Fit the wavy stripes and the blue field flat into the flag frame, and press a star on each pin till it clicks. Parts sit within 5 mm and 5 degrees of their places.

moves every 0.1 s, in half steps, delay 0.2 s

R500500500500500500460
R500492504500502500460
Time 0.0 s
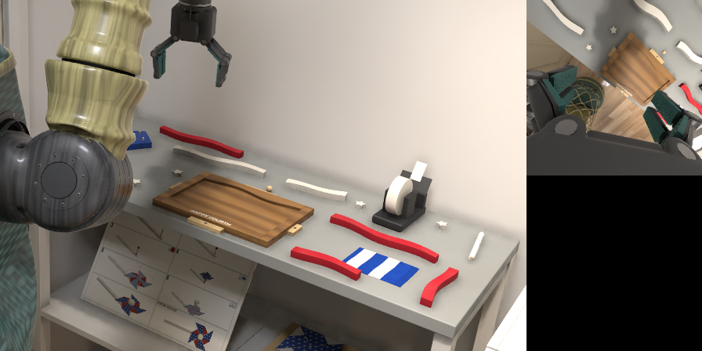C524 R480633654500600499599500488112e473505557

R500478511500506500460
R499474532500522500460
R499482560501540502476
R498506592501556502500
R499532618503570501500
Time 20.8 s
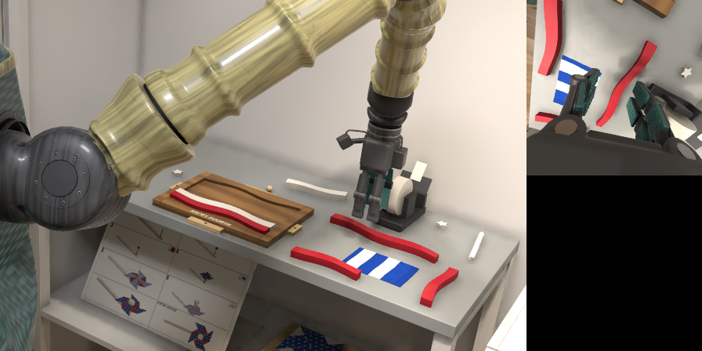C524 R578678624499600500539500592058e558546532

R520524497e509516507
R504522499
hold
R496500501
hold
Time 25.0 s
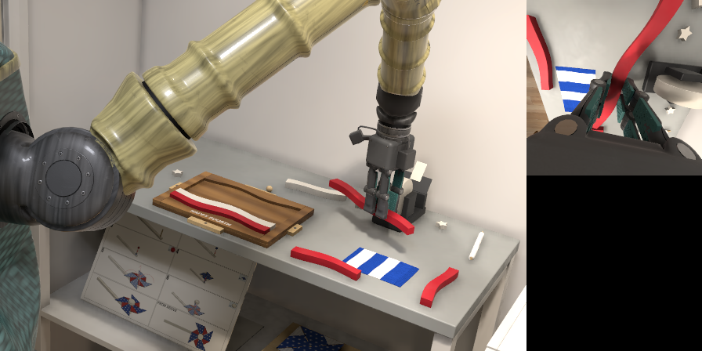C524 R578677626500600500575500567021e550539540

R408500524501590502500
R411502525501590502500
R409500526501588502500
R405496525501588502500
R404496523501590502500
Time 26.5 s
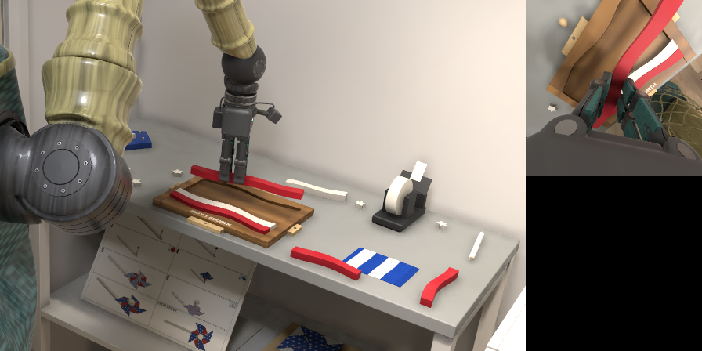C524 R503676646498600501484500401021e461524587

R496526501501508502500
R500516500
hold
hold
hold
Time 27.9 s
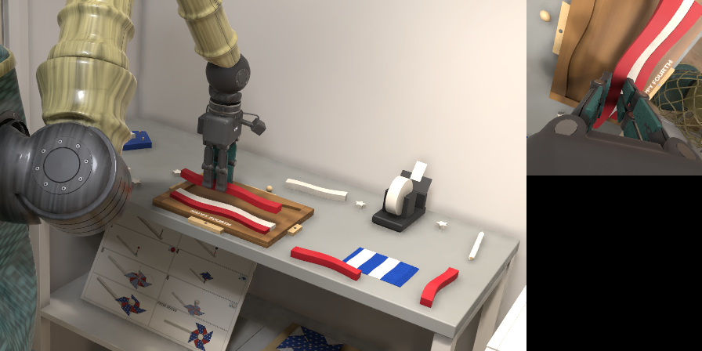C524 R498682648498600502467501406021e456527591

R500522500
R501508497
R504502494
R502502495499500498500
R499500496497500497500
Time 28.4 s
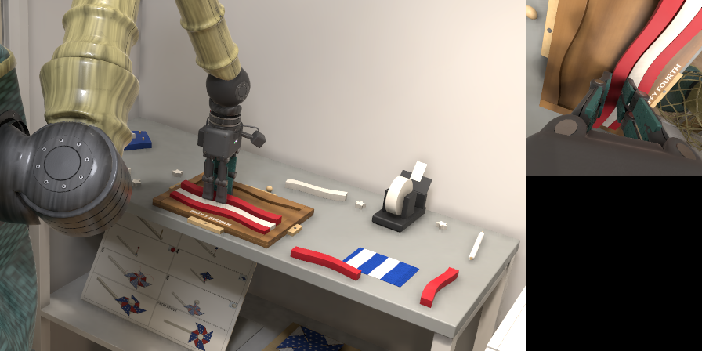C524 R498689647498600501467501406021e459531594

R494500496499500496500
R493500494499500498510
R498502494500500500508
hold
hold
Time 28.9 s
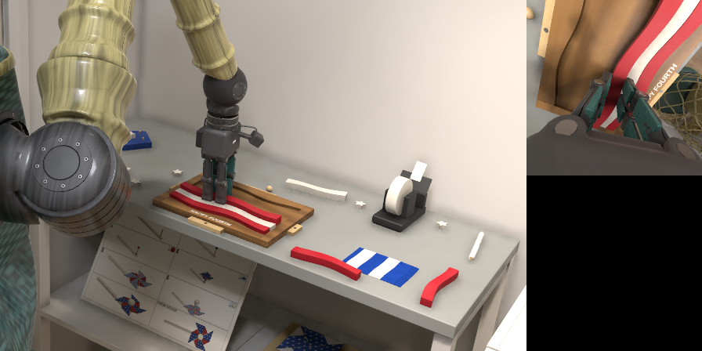C524 R498689646500600500467500406022e456531594

hold
hold
R500488500
R503474503
R517458511500502500500
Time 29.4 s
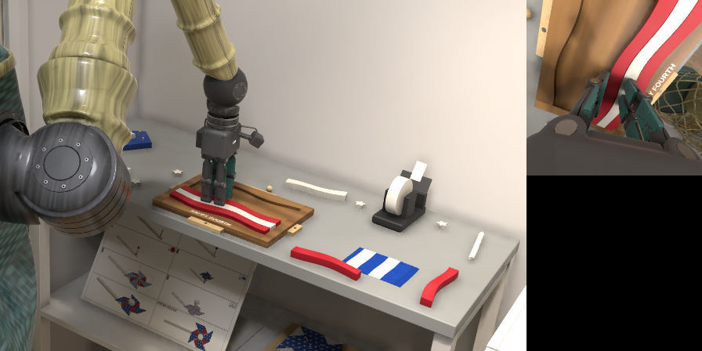C524 R498689645499600500467500406029e457531594

R534454522500504500529
R564470540500504500500
R589490556499506498500
R604502566499508498500
R610502570500508500500
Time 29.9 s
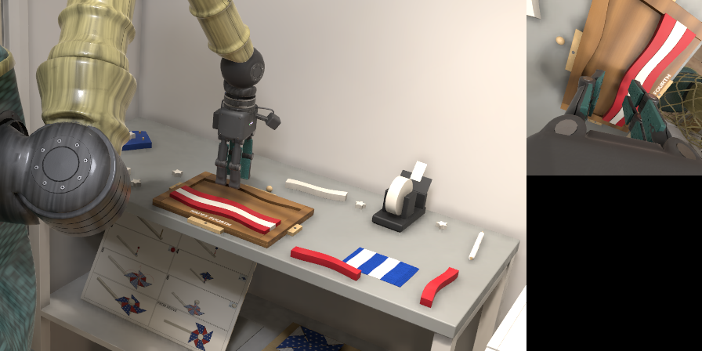C524 R508680652500600500464500407054e457529592

R611498569502508499500
R611498569502508499500
R601500565501508497500
R589502554501506497500
R561506537502504499500
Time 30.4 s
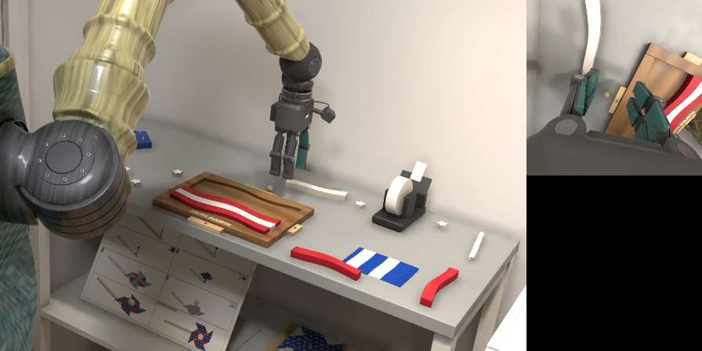C524 R537680670499600499457499410058e474542603

R534510522502504499500
R512514510
R499516503
R497510499
R499504498
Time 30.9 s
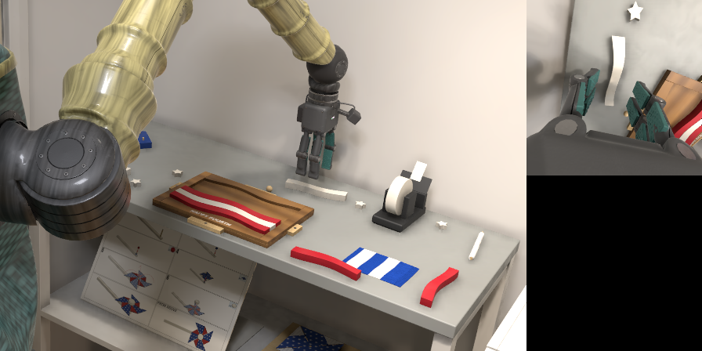C524 R549683678500600500454499411058e483552608

hold
hold
R498498501
hold
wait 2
R498516501500498500476
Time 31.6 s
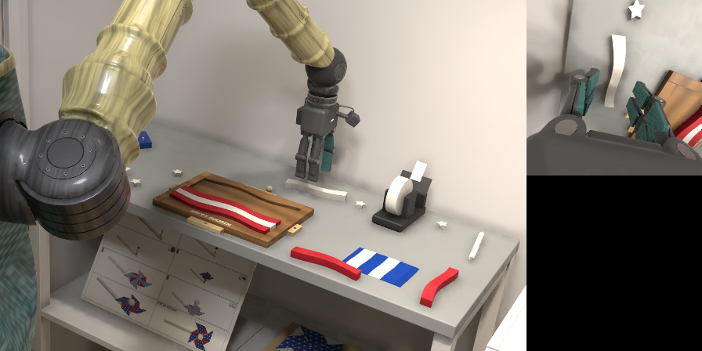C524 R549684678500600500454500411058e483553608

R496532501
R496538501
R499536503
R500524500
R499512498500500500466
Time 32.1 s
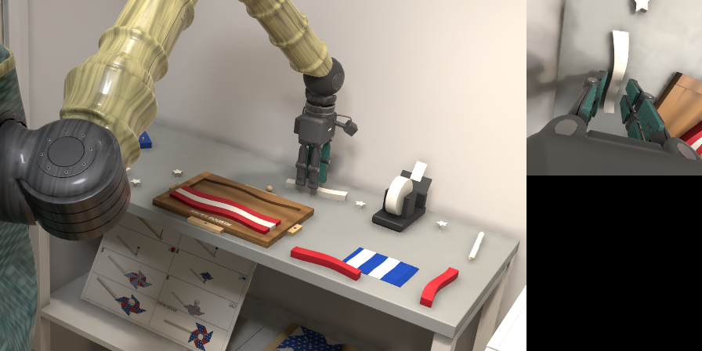C524 R548690678500600500455500411034e484556610

R499504498
hold
hold
R500498500
R499488498
R496472495
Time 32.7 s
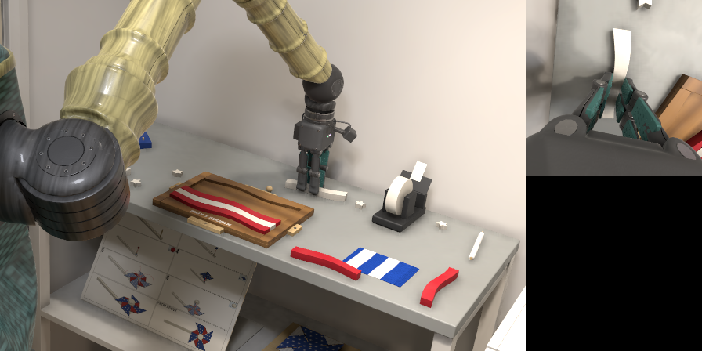C524 R548693678500600500455500411018e485558611

R483448483500502500500
R467432468500506500500
R442448443500512500500
R424474422500516500500
R412494407498518501500
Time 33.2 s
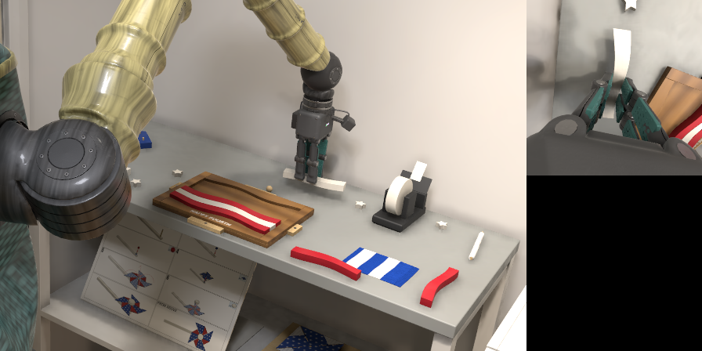C524 R545683675500600500453500412018e481550607

R408498404498518501500
R412500409498518501500
R423500420499516503500
R445502444499512503500
R468506467
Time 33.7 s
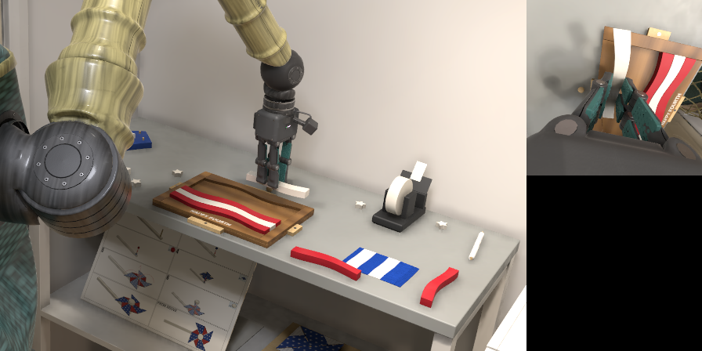C524 R523680651500600501440501420018e464533596

R486514486498502501500
R494518496
R498512501
hold
hold
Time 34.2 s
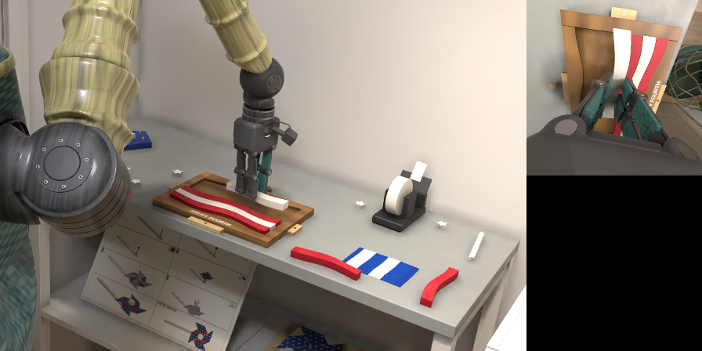C524 R515682643500600500435500424018e460530594

hold
hold
hold
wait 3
R500516500501500502500
R500530500503500503500
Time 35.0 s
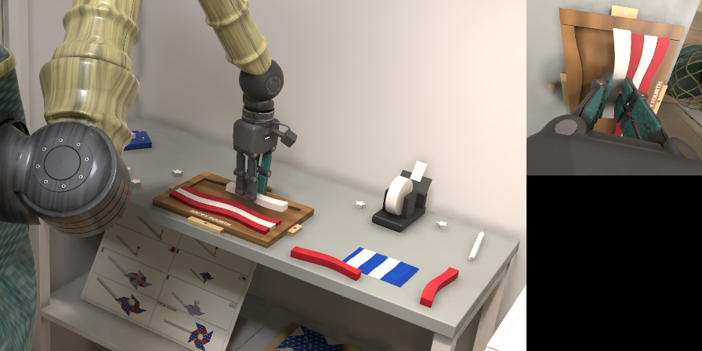C524 R515683643500600500435500424018e460530594

R502528499503500503500
R501516497
R498506494
R496502491
R499502492
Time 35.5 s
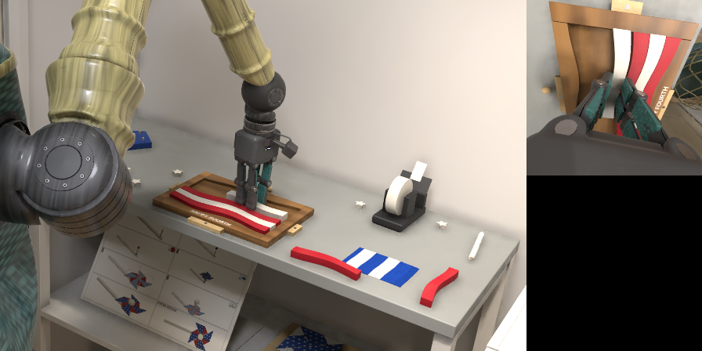C524 R515689643498600502435500424018e466532595

R502502493500500500510
R500500496500500500508
hold
hold
hold
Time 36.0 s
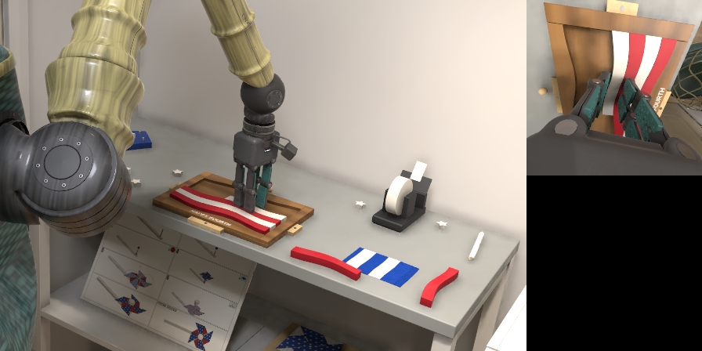C524 R515689641498600502435500424026e466532595

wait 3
R500502500
hold
hold
R502488499
R506472498500502500500
R517452489500510500500
R534442477500520500532
R566456460500534500500
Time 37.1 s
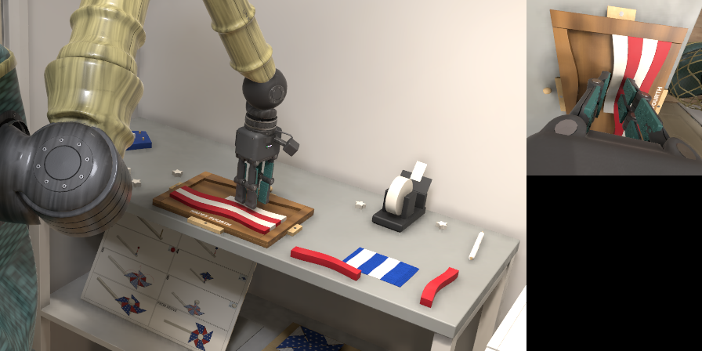C524 R516685641498600501434500425026e465530594

R594480448500544500500
R610496440500552500500
R617500435497558499500
R616498433497560499500
R615498431499558498500
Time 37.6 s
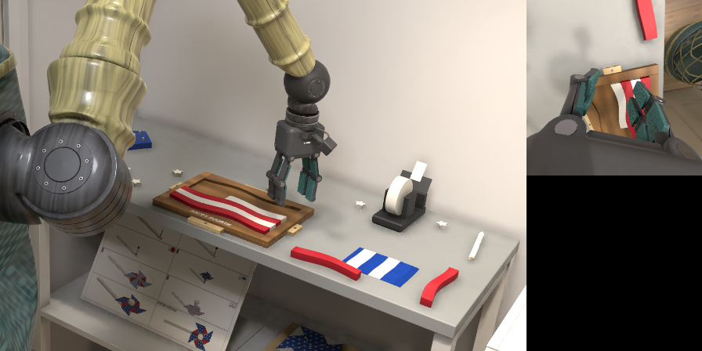C524 R539678628498600502411499454058e471527589

R617500430499558498500
R618500432499558498500
R616500433497558499500
R614500434497558499500
R616500433499558498500
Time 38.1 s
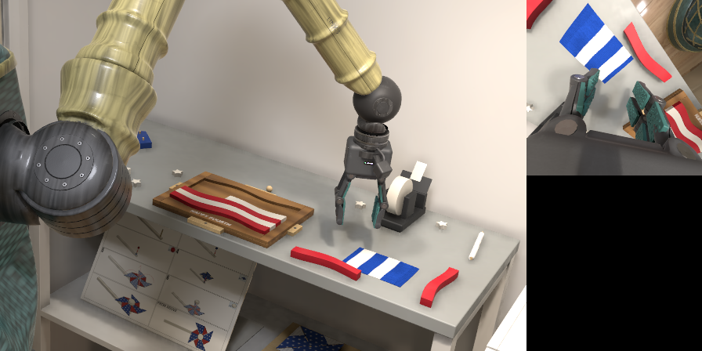C524 R570677610499600502400499507058e486533592

R614500434499556498500
R605500439499552498500
R589502447497544499500
R563512463499532498500
R537526478499518498500
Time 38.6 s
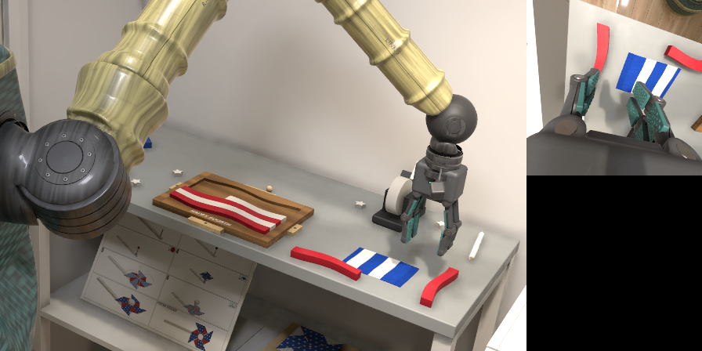C524 R598678595499600501415499552058e505544593

R514528491499508498500
R502522499
R496510501
hold
R498498501
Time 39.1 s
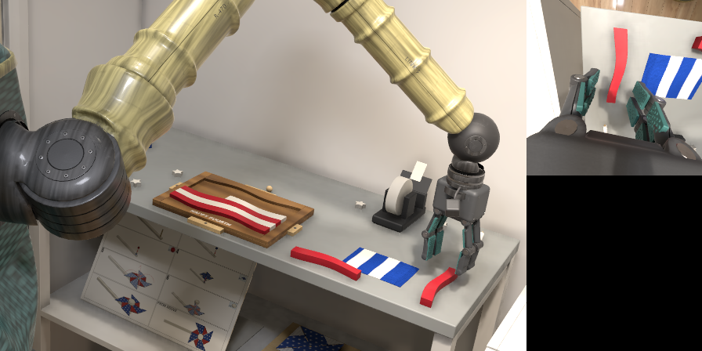C524 R607684590499600500424500566058e513551594

hold
hold
hold
hold
hold
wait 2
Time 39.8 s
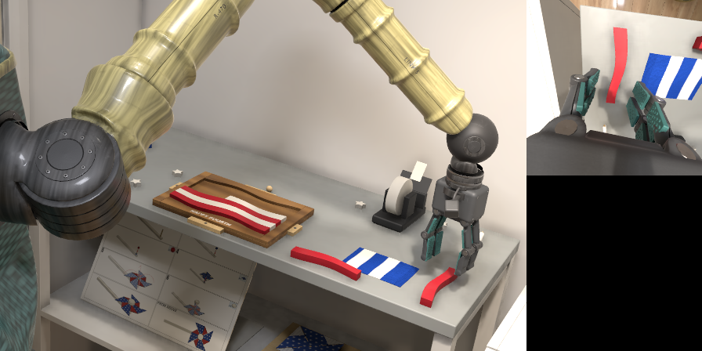C524 R607684590500600500424500565058e513551594

hold
R497512503500500500476
R498528505e506520511
R497538503
R498536501499498498500
R498524501
R498512501500500500466
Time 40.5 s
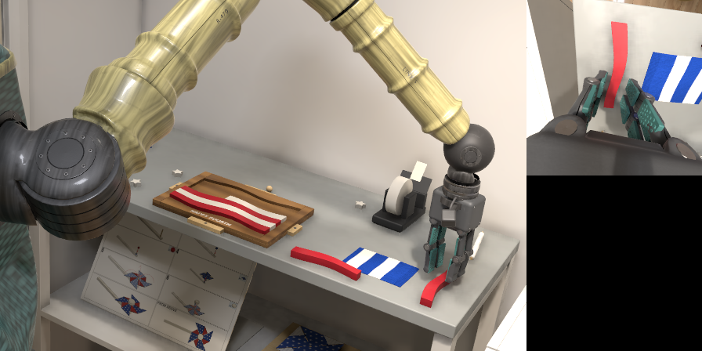C524 R607689590500600500424500565034e515554596

hold
hold
hold
R499498498
R497488499
R494470502500498500500
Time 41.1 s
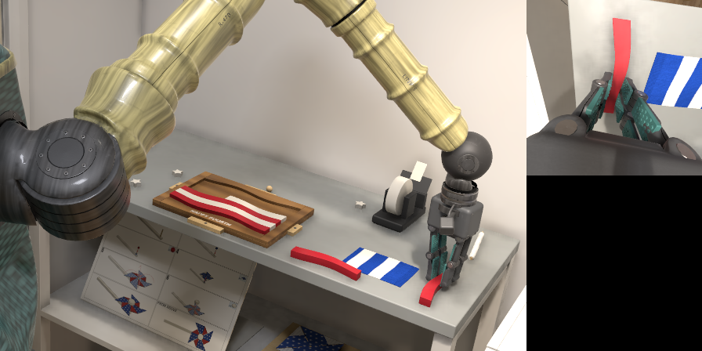C524 R607693591500600500424500565017e516556596

R479440512500490500500
R459420526500480500500
R429432544500466500500
R405458559500454500500
R392482571500448500500
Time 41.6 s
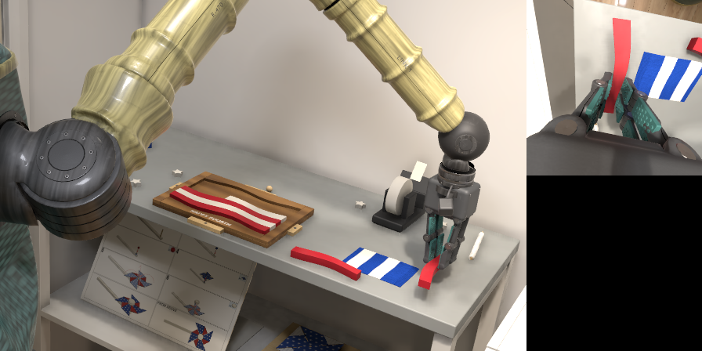C524 R604684592500600500421500561017e509549595

R387496575498446501500
R385500575499444503500
R383500576501442502500
R384498573501442502500e431474498
R383498576501442502500
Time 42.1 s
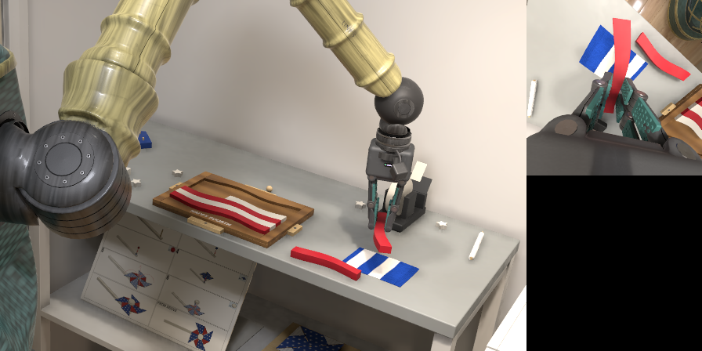C524 R578677609501600500402501521017e488537595

R383500576501444502500
R385500575501444502500
R385498575501444502500
R385500575501444502500
R394500570501448502500
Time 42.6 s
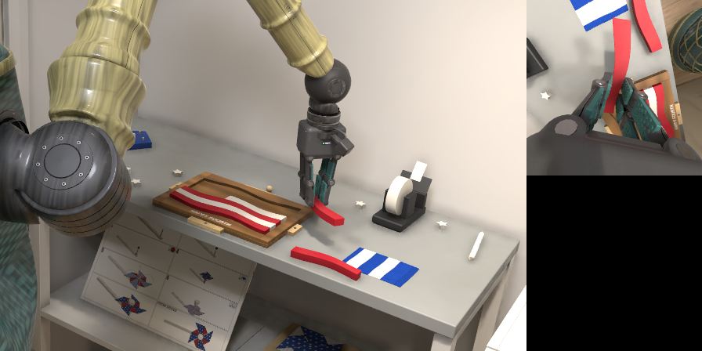C524 R543677631500600500407500463017e469531594

R407502560501454502500
R435514544501468502500
R462528525500482500500
R485532510501492502500
R497526503
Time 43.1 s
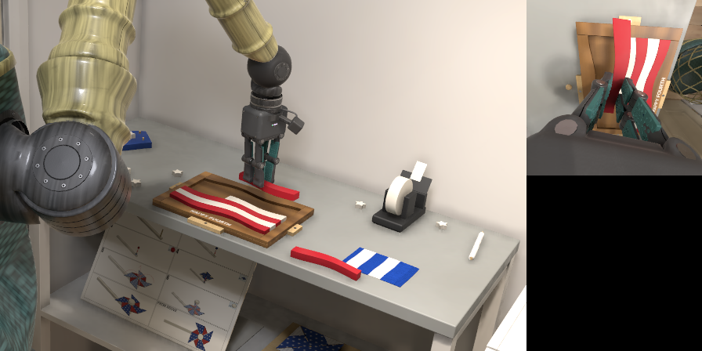C524 R517678647500600500432500427017e457531594

hold
R500502500
hold
hold
hold
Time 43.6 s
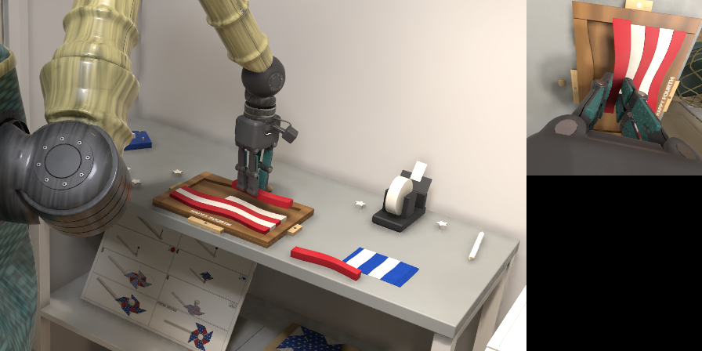C524 R516683649499600500434499424017e459533596

hold
hold
hold
R499500498
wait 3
R500514500500498500500
R498528501
R500530500503498501500
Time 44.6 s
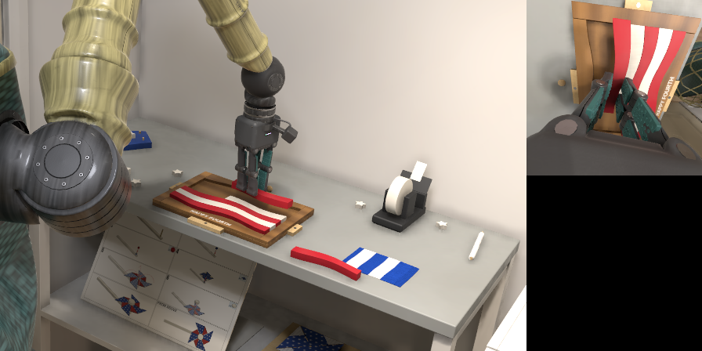C524 R516683649499600500435500424017e459533596

R499520498
R499508492
R498502488
R498500490
R500500494498500501510
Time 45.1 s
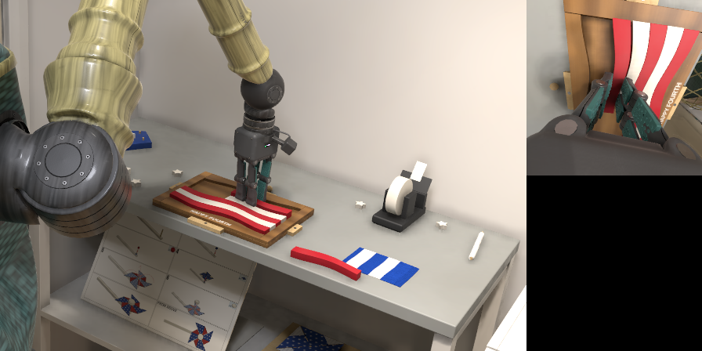C524 R515689648498600502435500424017e463535598

R499500496498500501508
hold
hold
hold
hold
R500488500
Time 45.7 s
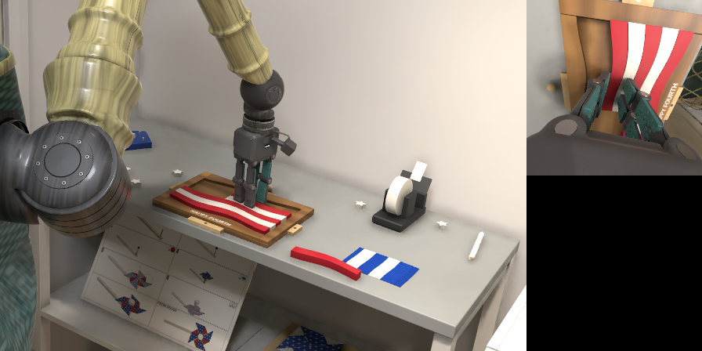C524 R515689647498600501435500424026e463535598

R496472501
R482452509
R462442519500500500532
R433456532
R409480543499502498500
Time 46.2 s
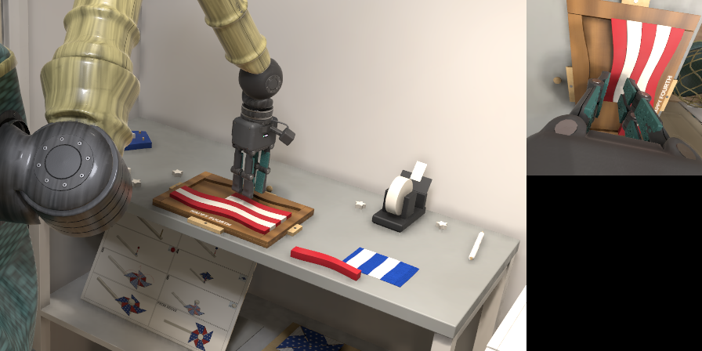C524 R513682648498600501435500424026e460532595

R392496553e430508501
R384500556e457502495
R384500556e482496492
R384500556e488498496
R381500560501502502500e485504501
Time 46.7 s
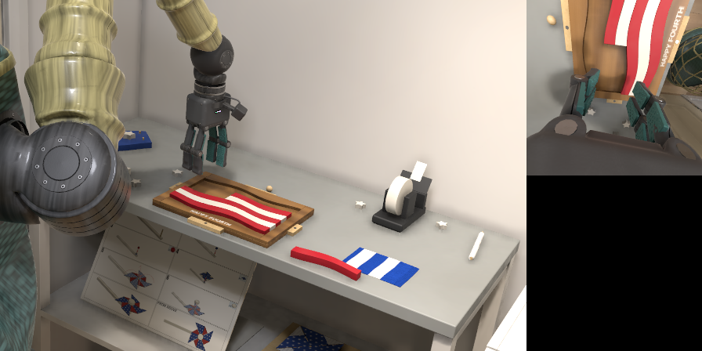C524 R490678659500600500435500424058e442531593

R381500558e493506505
R381500558e495510508
R383500559500500500500e503514514
R383502557e501520519
R384500556e494524519
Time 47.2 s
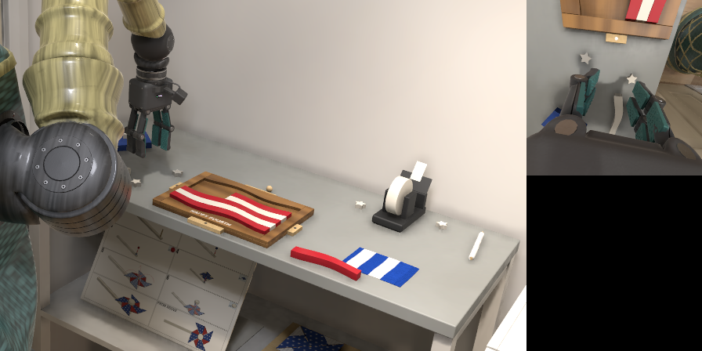C524 R455678675500600500434500425058e437532594

R393500551501502502500e495526521
R409502543e488526519
R441514531e495526521
R466528517e510524522
R488528507e515518518
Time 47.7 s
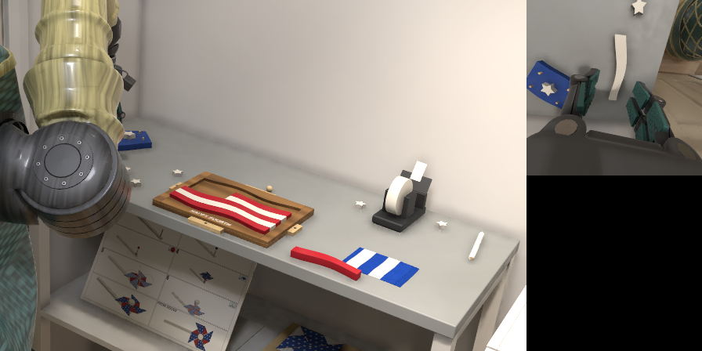C524 R429678688501600499433500426058e435539599

R498524501e508512510
R500512500e502506506
Re501500502
hold
hold
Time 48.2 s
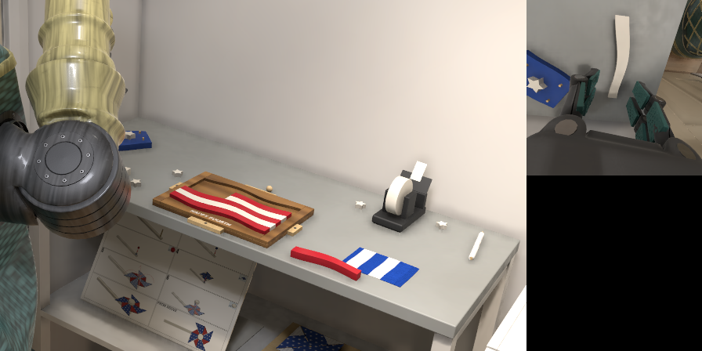C524 R424684690500600500433500426058e436544603

hold
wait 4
R502500499
hold
hold
hold
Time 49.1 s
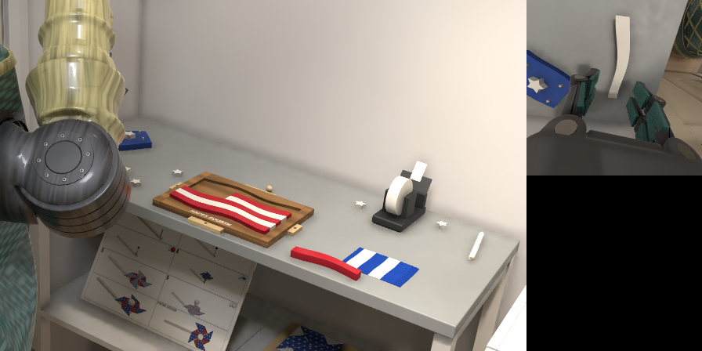C524 R425684690500600500433500426058e436544603

R499510496500500500476
R499520492
R499530492
R500532494
R500528496
R500520500
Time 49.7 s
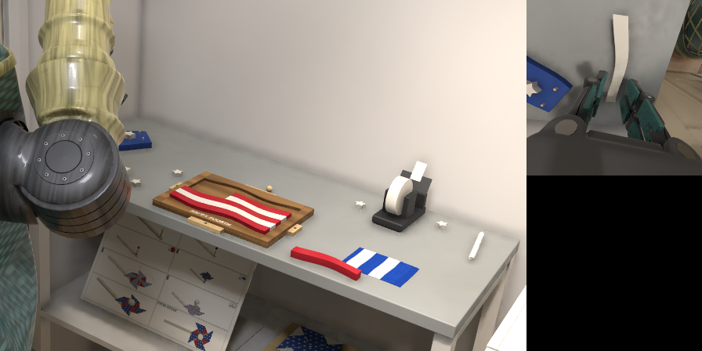C524 R425688689500600500433500426033e436545604

R500512500
R500506500502500499466
R499502498
hold
hold
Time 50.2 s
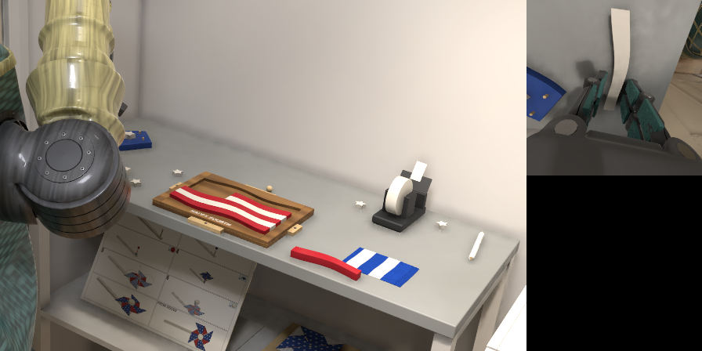C524 R425693689500600500433500426033e435548606

R500498500
R500486500
R506468498e513482489
R524442491
R549424482
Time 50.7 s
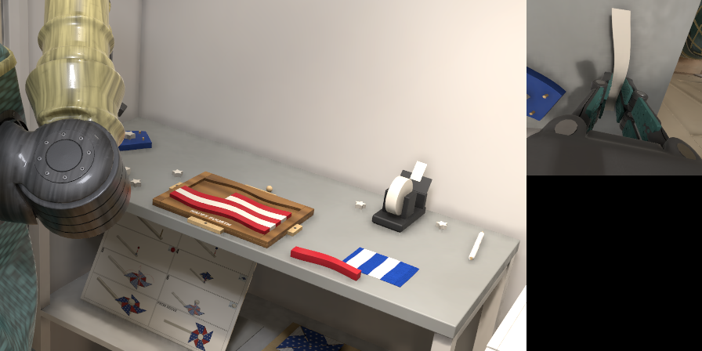C524 R425692688500600500433500426018e435547605

R582436467498498501500
R608464457
R625490453e585466477
R629498451e588472478
R630500449e588476478
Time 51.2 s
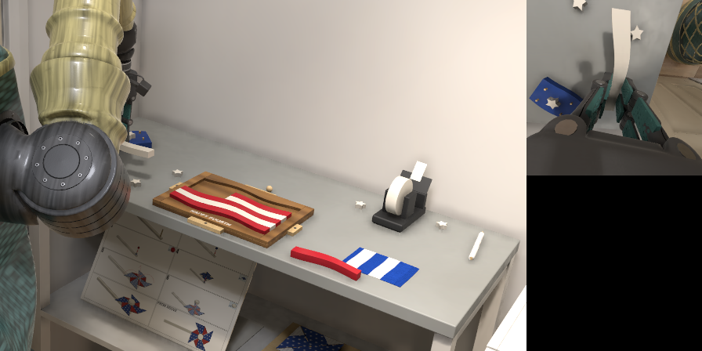C524 R441678682500600501434500425018e446535597

R630498449e584478475
R630498449e584482473
R632500448499498498500e585486470
R632500448
R628500450
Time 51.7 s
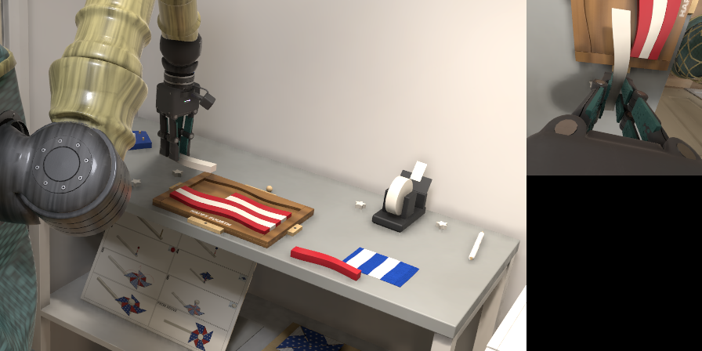C524 R473677670499600501434500425018e471528591

R619500453
R606502458e574498470
R578510469e558506483
R546522481e534512500
R519526493e511516511
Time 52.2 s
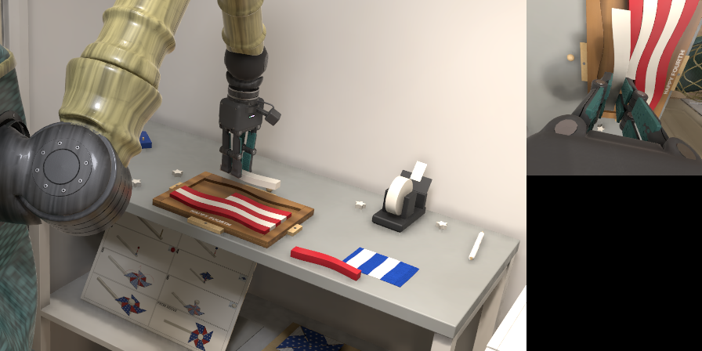C524 R509678656500600501435500424018e493526582

R504522500e503514514
R498512501500500500500e499508509
Re500502504
R499500498
hold
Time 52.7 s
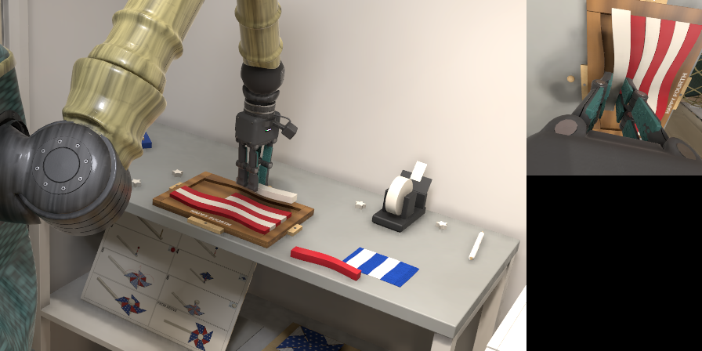C524 R516683654500600500435500424018e498530583

hold
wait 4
R500514500501498504500
R502528499502496506500
R504528499
R502516499
